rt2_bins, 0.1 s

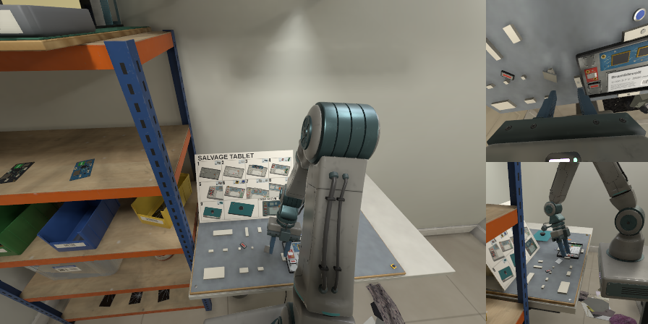R 333 -45 59, -33 20 -92, -31 -94 -9, 41. Base. Camera 10 136 731, 78 -12 -61, -16 -99 0

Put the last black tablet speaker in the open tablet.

0 137 143 128 125 129 105 160 128 128 128
